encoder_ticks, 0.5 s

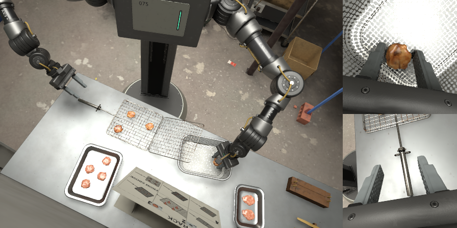R joints 71 88 -106 129 -27 8 -131, 336 -328 127, 22 67 -71, 95 -31 0, 53. L joints 78 45 -106 80 -53 3 -120, 568 346 22, 10 -22 -97, -91 -42 0, 44. Torso joints 782. Base. Camera 876 32 1137, -43 6 -90, -8 99 11
2859,3055,844,3513,1737,2136,554,53,2940,2558,842,2955,1449,2084,685,44,782,0,0,2048

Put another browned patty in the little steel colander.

2859,3054,844,3513,1737,2136,555,53,3096,2605,863,3082,1316,2123,773,44,782,0,0,2048
